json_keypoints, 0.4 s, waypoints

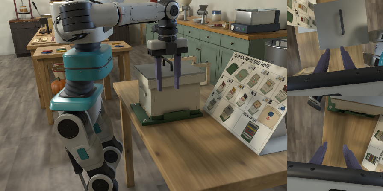R 414 -334 217, 0 0 -100, 94 35 0, 54. L 413 63 318, 9 -25 -97, -94 -35 0, 36. Base. Camera 413 -1253 529, -9 93 -35, 100 8 -4
{"right": {"points": [413.3, -334.2, 337.2, 379.1, -346.9, 217.1, 448.3, -321.3, 217.3]}, "left": {"points": [402.7, 92.4, 434.0, 386.8, 53.2, 318.2, 439.7, 72.6, 318.1]}, "base": [0.0, 0.0, 0.000]}

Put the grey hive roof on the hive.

{"done": true}
